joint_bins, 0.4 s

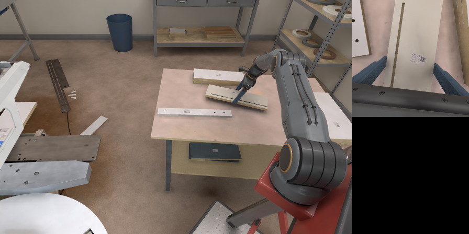R joints 59 78 46 22 55 86, 504 -647 43, 29 12 -95, 38 -93 0, 126. Torso joints 716. Camera 87 505 939, 45 -56 -69, -76 -65 4

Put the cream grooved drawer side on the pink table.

129 142 113 128 129 128 230 128
